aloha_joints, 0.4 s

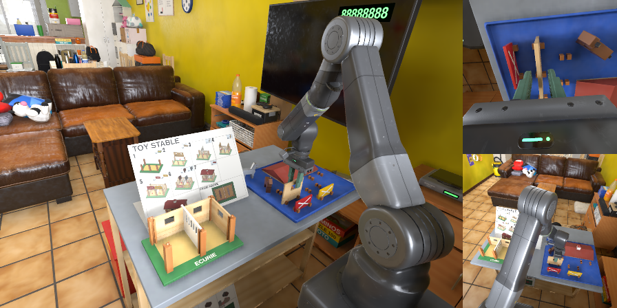R joints 18 46 92 0 42 70, 497 -208 852, 0 0 -100, 100 4 0, 28. Torso joints 465. Base. Camera -46 508 1383, 73 -53 -44, -57 -82 6
[0.310, 0.808, 1.606, 0.000, 0.726, 1.222, 0.25, 0.465, 0.000, 0.000, 0.000]

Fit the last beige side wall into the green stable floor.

[0.307, 0.807, 1.608, 0.000, 0.726, 1.225, 0.25, 0.465, 0.000, 0.000, 0.000]
